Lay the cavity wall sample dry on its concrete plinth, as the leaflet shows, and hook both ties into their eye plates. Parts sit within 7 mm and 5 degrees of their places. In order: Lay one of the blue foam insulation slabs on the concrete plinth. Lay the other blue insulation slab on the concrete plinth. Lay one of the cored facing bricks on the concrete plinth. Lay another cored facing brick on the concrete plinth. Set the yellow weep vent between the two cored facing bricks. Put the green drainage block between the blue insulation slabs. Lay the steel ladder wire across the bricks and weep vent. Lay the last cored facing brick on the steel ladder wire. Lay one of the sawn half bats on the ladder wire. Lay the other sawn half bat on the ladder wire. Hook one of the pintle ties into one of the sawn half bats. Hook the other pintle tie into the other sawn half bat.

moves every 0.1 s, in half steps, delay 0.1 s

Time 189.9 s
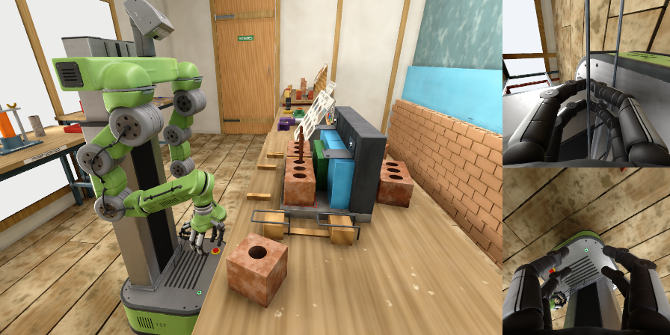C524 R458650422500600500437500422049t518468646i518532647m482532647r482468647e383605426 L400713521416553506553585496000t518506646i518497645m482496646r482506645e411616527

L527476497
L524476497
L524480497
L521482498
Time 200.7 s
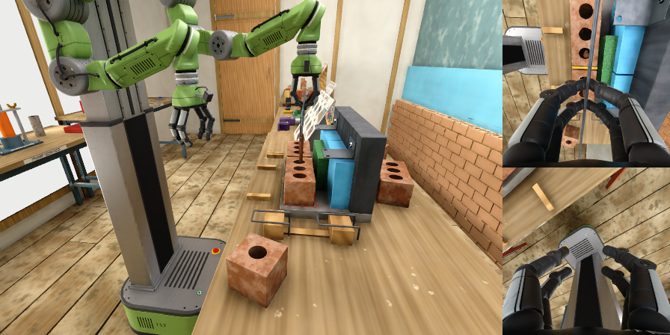C524 R458550421500600500437500422049t518468646i518532647m482532647r482468647e383505426 L543534454500600501599501485000t518507646i518497645m482495647r482504645e478486493

hold
hold
hold
hold
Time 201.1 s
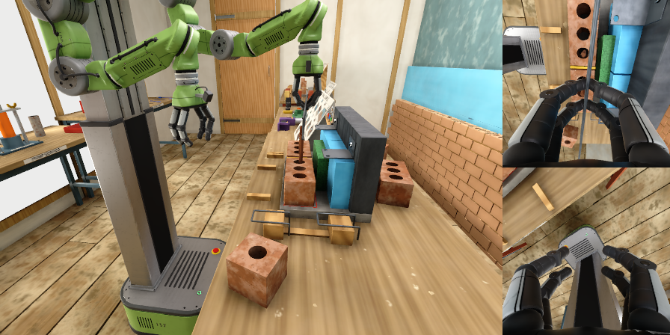C524 R458550421500600500437500422049t518468646i518532647m482532647r482468647e383505426 L544534454500600501599500485000t518507646i518497645m482495647r482504645e479486493

hold
hold
hold
hold
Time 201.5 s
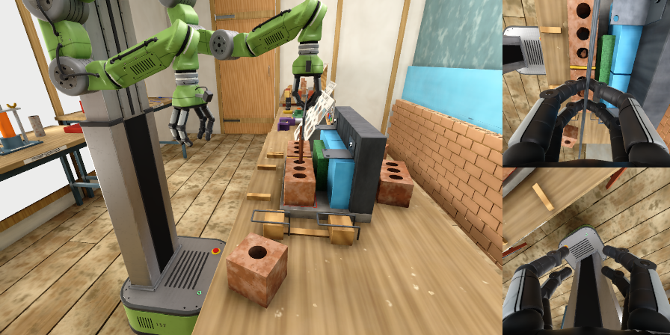C524 R458550421500600500437500422049t518468646i518532647m482532647r482468647e383505426 L544534453500600501599500485000t518507646i518497645m482495647r482504645e479486493

L496496502
L494496503
hold
hold
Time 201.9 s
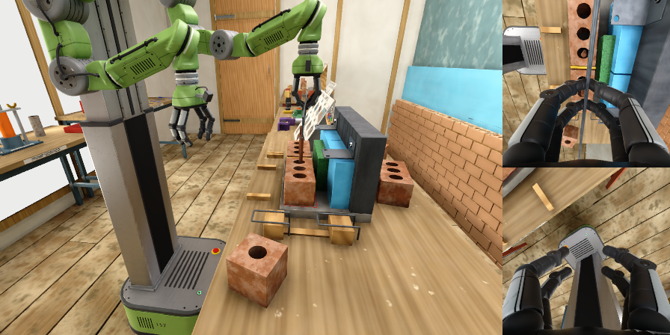C524 R458550421500600500437500422049t518468646i518532647m482532647r482468647e383505426 L543534454500600501599500485000t518507646i518497645m482495647r482504645e479486493

L499498501
L501500501
L509510502499496501500
L517522505497494500500
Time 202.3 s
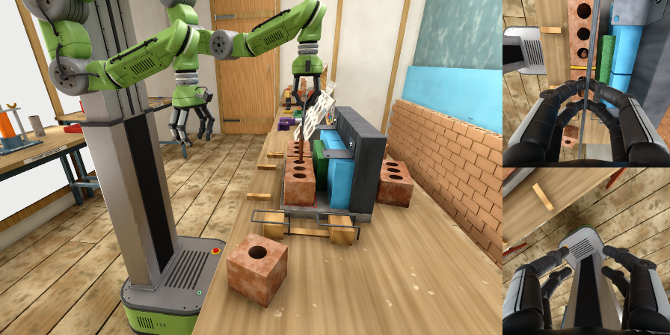C524 R458550421500600500437500422049t518468646i518532647m482532647r482468647e383505426 L544534454500600501599500485000t518507646i518497645m482495647r482504645e479486493

L520530505497492500500
L517534505497492500500
L510536504
L500538503
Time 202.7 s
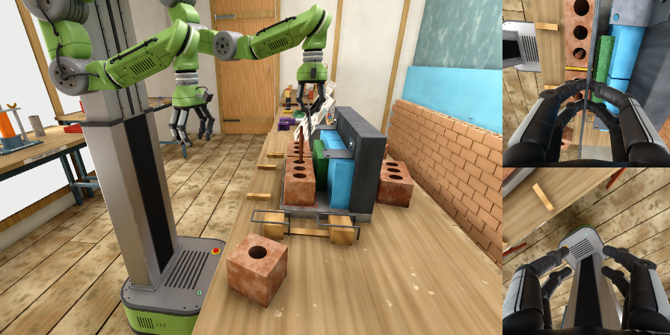C524 R458550421500600500437500422049t518468646i518532647m482532647r482468647e383505426 L548540454499600499600501490000t518507646i518497645m482495647r482504645e482487493

L492534503
L483530504
L479524505
L475520504
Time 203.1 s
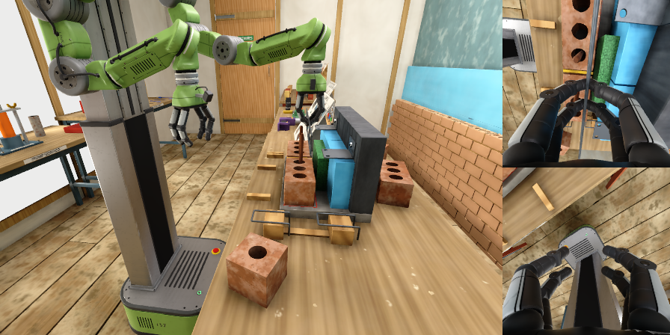C524 R458550421500600500437500422049t518468646i518532647m482532647r482468647e383505426 L547548455499600499600501491000t518507646i518497645m482495647r482504645e480491494

L473512505
L471506506
L469504507
L471506506
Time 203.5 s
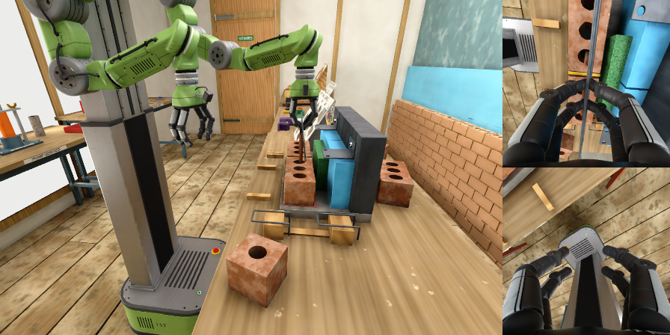C524 R458550421500600500437500422049t518468646i518532647m482532647r482468647e383505426 L542551455500600499600500491000t518507646i518497645m482495647r482504645e476494496

L472514507
L476522505
L480530504
L483534504
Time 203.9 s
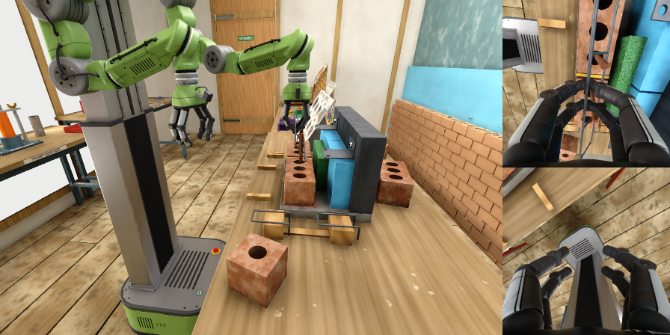C524 R458550421500600500437500422049t518468646i518532647m482532647r482468647e383505426 L536554456500600499600500491000t518507646i518497645m482495647r482504645e471498498

L485536505
L486536503
L490530502
L493520502
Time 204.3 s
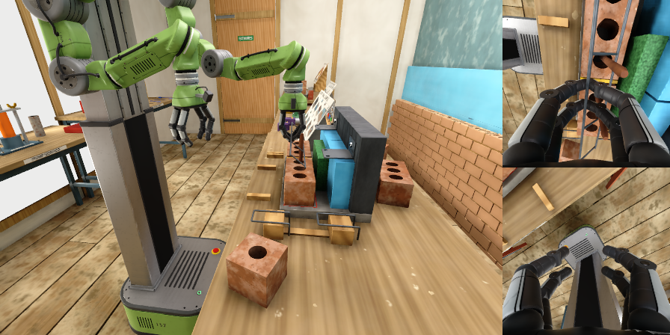C524 R458550421500600500437500422049t518468646i518532647m482532647r482468647e383505426 L533562457499600499600501491000t518507646i518497645m482495647r482504645e468501499

L496510502
hold
L499498501
hold
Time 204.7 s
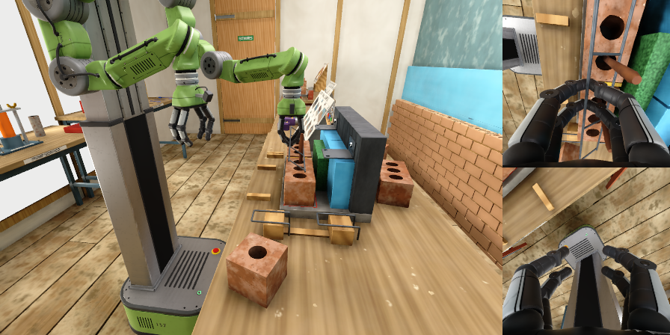C524 R458550421500600500437500422049t518468646i518532647m482532647r482468647e383505426 L533565457499600499600501491000t518507646i518497645m482495647r482504645e468502499

hold
hold
hold
L496510502
L496522502
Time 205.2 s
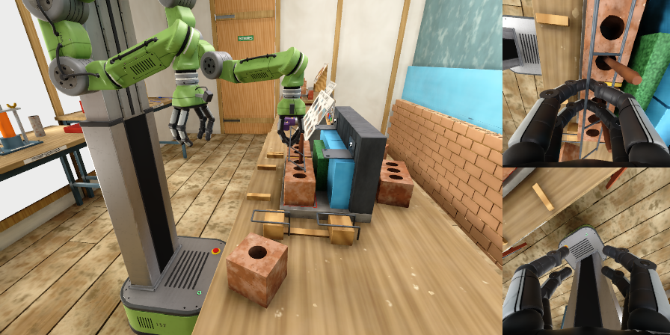C524 R458550421500600500437500422049t518468646i518532647m482532647r482468647e383505426 L533565457499600499600500491000t518507646i518497645m482495647r482504645e468502499

L494530503499500499500
L494528503
L494526503
L497520500
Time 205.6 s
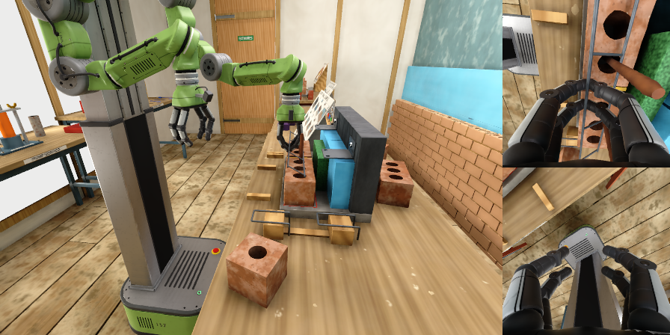C524 R458550421500600500437500422049t518468646i518532647m482532647r482468647e383505426 L532571457500600498600500491000t518507646i518497645m482495647r482504645e467504500

L500514500
L503510500
L508506500
L510504498
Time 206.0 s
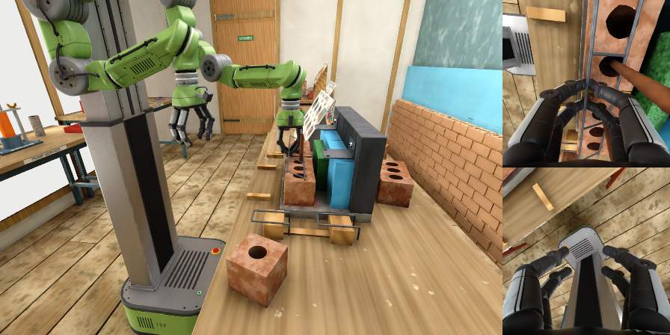C524 R458550421500600500437500422049t518468646i518532647m482532647r482468647e383505426 L532575457500600498600500491000t518507646i518497645m482495647r482504645e468504499

L511500499
L511498499
L508498500
L506498500
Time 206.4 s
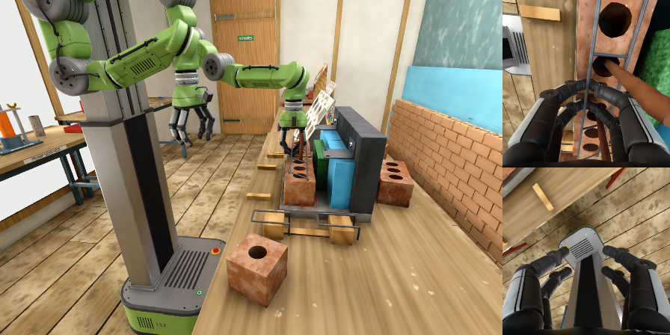C524 R458550421500600500437500422049t518468646i518532647m482532647r482468647e383505426 L535576456500600498600500491000t518507646i518497645m482495647r482504645e470503498

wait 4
L499498501
hold
hold
Lt500480488i500526483m500529481r500475484
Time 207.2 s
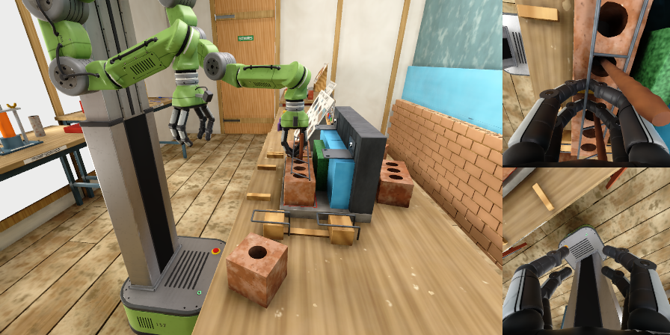C524 R458550421500600500437500422049t518468646i518532647m482532647r482468647e383505426 L536576456500600498600500491000t518507646i518497645m482495647r482504645e471503498

Lt500492494i500511493m500514491r500489493
Lt500505499i500493500m500495498r500506500
Lt500510500i500486502m500488500r500512502
hold
Lt500506501m500491501
Lr500504501
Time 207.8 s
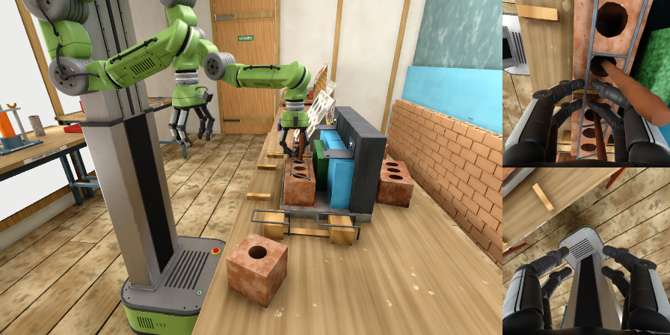C524 R458550421500600500437500422049t518468646i518532647m482532647r482468647e383505426 L536576456500600498600500491015t518516646i518486646m482485646r482514646e471503498

Lm500499500
hold
hold
L499498501500498500500
L496498502
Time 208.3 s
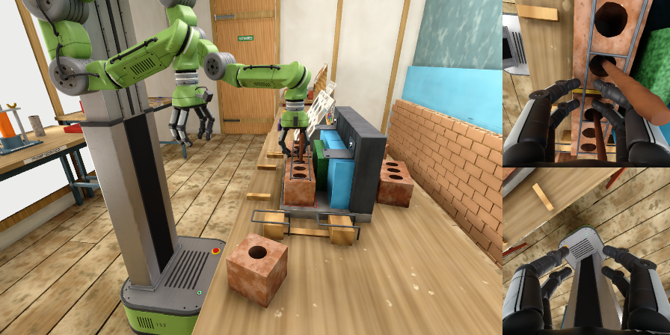C524 R458550421500600500437500422049t518468646i518532647m482532647r482468647e383505426 L536576456500600498600500491018t518517646i518484647m482483646r482517647e471503498

L496494502500498500500
L493484502
L493476502
L492474503
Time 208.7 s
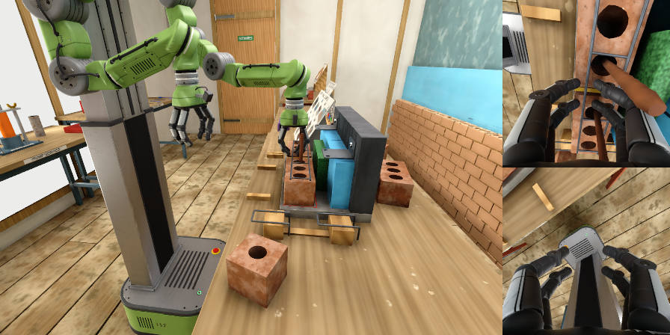C524 R458550421500600500437500422049t518468646i518532647m482532647r482468647e383505426 L535573456500600498600500492018t518517646i518484647m482483646r482517647e470503498

L483478504
L472482504
L457486509
L445484510
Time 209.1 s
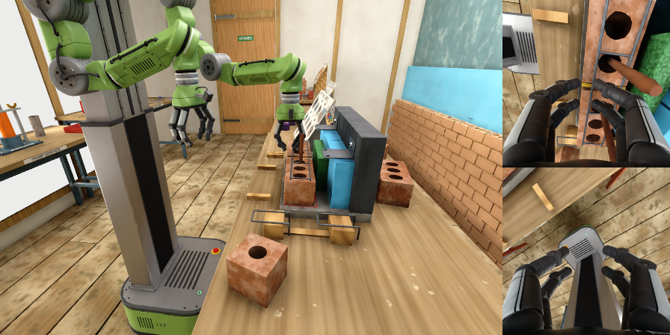C524 R458550421500600500437500422049t518468646i518532647m482532647r482468647e383505426 L531569457500600498600500492018t518517646i518484647m482483646r482517647e467503500

L440482510
Re500498500 L445484510e460516520
L461488507
hold
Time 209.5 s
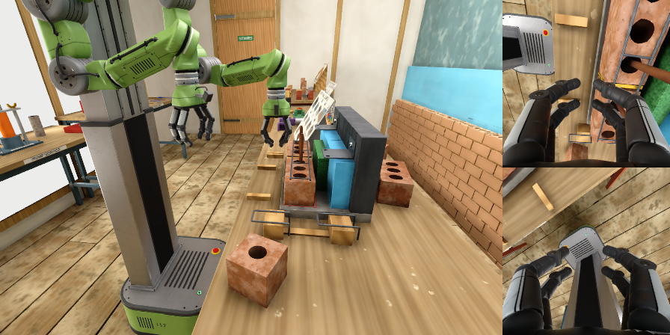C524 R458550421500600500437500422049t518468646i518532647m482532647r482468647e383505426 L520566459501600498600499492018t518517646i518484647m482483646r482517647e457506504

hold
hold
L499500501
hold
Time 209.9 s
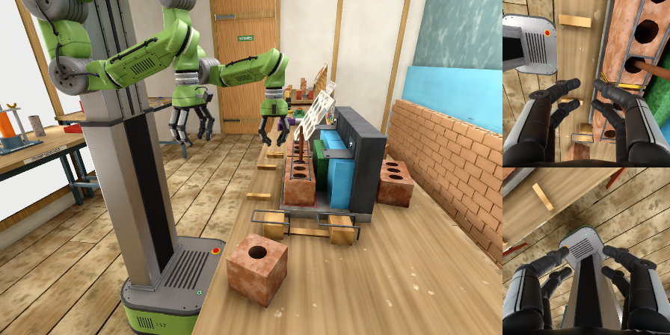C524 R458550421500600500437500422049t518468646i518532647m482532647r482468647e383505426 L519566459500600498600500492018t518517646i518484647m482483646r482517647e456507505

hold
hold
L499484507
L501468514
L504462531501500501500
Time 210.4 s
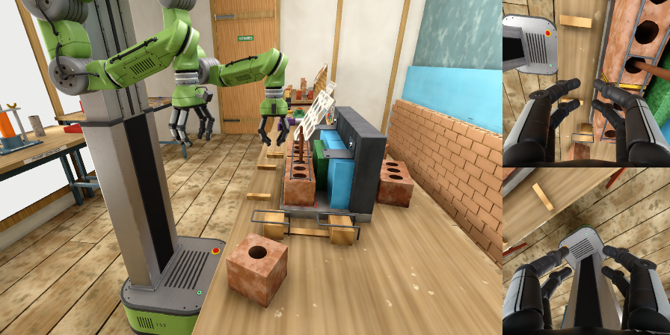C524 R458550421500600500437500422049t518468646i518532647m482532647r482468647e383505426 L519563460500600498600500492018t518517646i518484647m482483646r482517647e456506506

L507460549
L510464572502500504500
L514468589502502507500
L519472601502502507500
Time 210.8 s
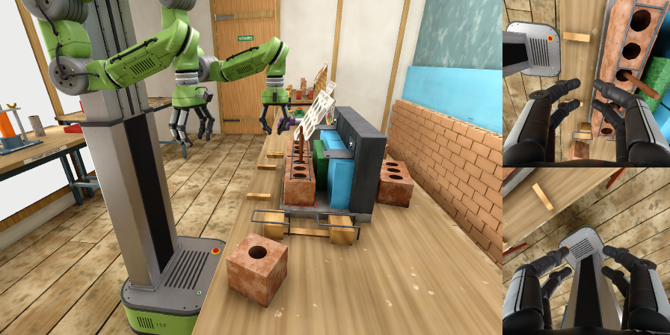C524 R458550421500600500437500422049t518468646i518532647m482532647r482468647e383505426 L520557469499600499600501492018t518517646i518484647m482483646r482517647e455505509

L523476605503502506500
L525478606504502504500
L525476604504504504500
L525474604
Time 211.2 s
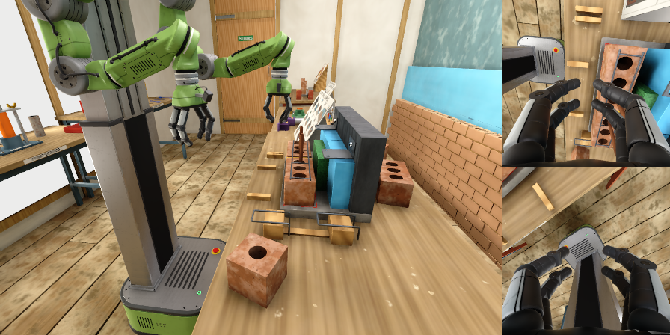C524 R458550421500600500437500422049t518468646i518532647m482532647r482468647e383505426 L524551491495600500599505491018t518517646i518484647m482483646r482517647e456503514

L523472605501502501500
L518470605501502501500
L512468606501502501500e510472525
Re500506500 L502464605e501464525
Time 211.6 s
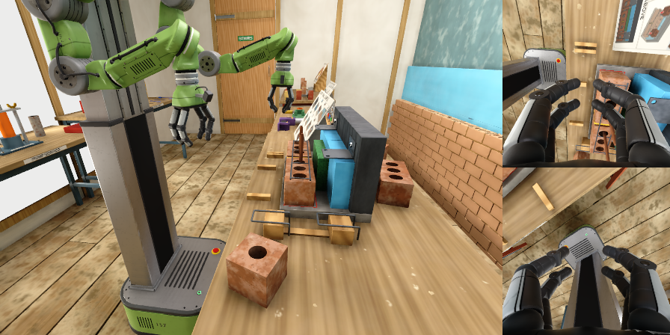C524 R458550421500600500437500422049t518468646i518532647m482532647r482468647e383505426 L529546513493600500599507489018t518517646i518484647m482483646r482517647e459500519

Re503512500 L492462604500498497500e493462526
Re503512500 L482462600501498496500e483472525
L478458596501496493500
L473462583501496493500
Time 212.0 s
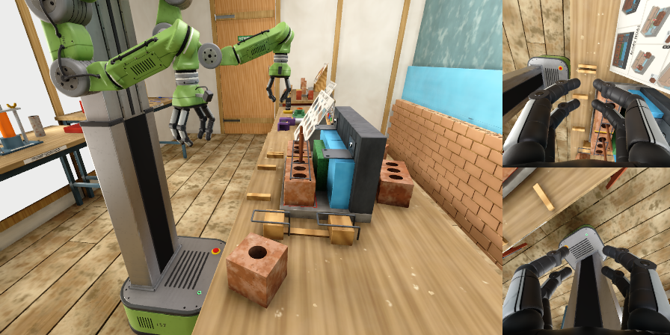C524 R458550422500600500437500422049t518468646i518532647m482532647r482468647e383506426 L528538535494600499599506489018t518517646i518484647m482483646r482517647e458493525

L472466572501496493500
L476472556503498494500
L481480542503498497500
L488490522
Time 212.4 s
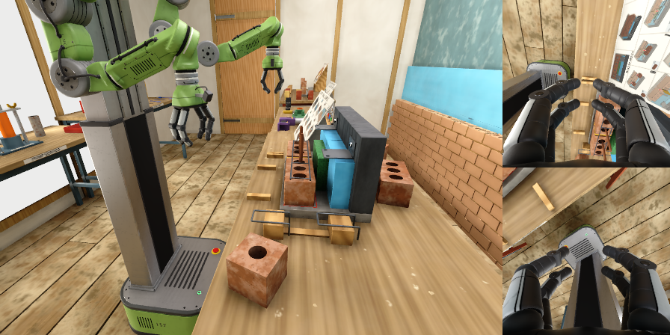C524 R458550422500600500437500422049t518468646i518532647m482532647r482468647e384506426 L523530552500600500600500492018t518517646i518484647m482483646r482517647e453491529

hold
L500498500
Le496490499
hold
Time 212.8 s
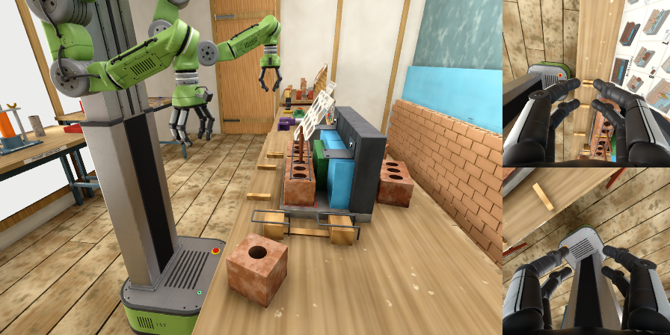C524 R458550422500600500437500422049t518468646i518532647m482532647r482468647e384506426 L522530553500600500600500492018t518517646i518484647m482483646r482517647e453491529

hold
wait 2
L499500499
L500500497
hold
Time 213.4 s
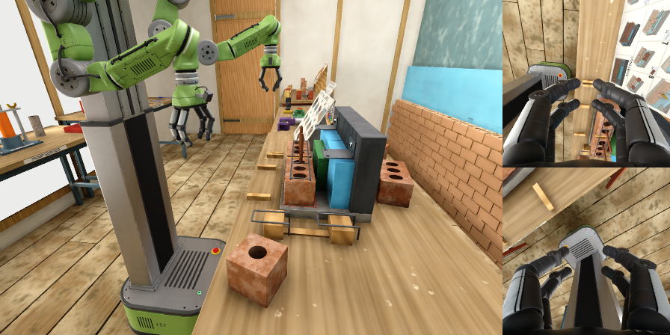C524 R458550422500600500437500422049t518468646i518532647m482532647r482468647e384506426 L522530553500600500600500492018t518517646i518484647m482483646r482517647e453490529

hold
hold
B503500500
B509500500
B518500500
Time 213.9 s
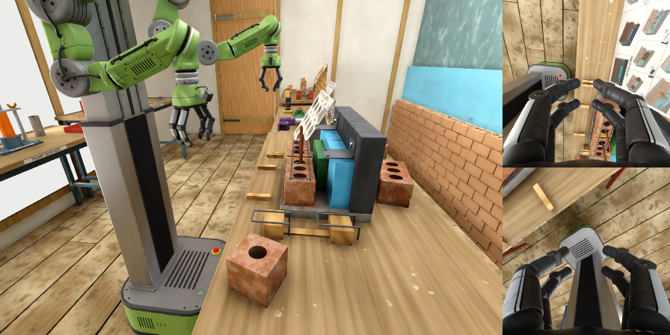C524 R458549421500600500437500422049t518468646i518532647m482532647r482468647e384506426 L522530553500600500600500492018t518517646i518484647m482483646r482517647e453490529

L504502498500500500500 B528500500
B537501500
B545501500
B551501499
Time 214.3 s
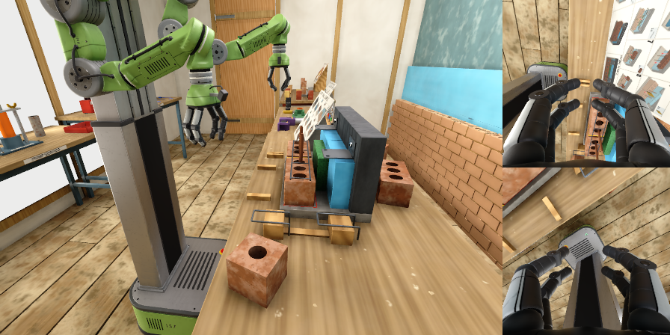C524 R470549420500600500437500422049t518468646i518532647m482532647r482468647e395506424 L534529552500600500600500492018t518517646i518484647m482483646r482517647e464490527

B556500499
B559501500
B560501500
B559501500
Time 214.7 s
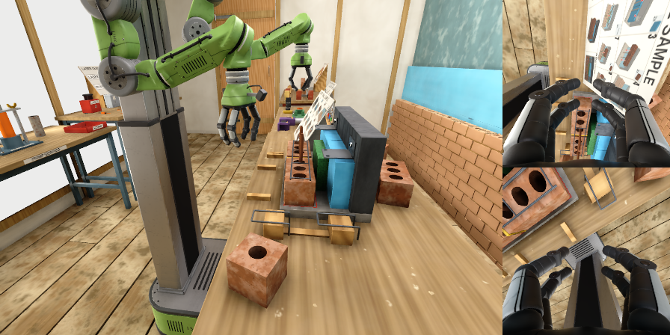C524 R498550416500600500437500422049t518468646i518532647m482532647r482468647e424506421 L562530548500600500600500492018t518517646i518484647m482483646r482517647e493490523

B557500500
B553501500
B548501499
B541501499
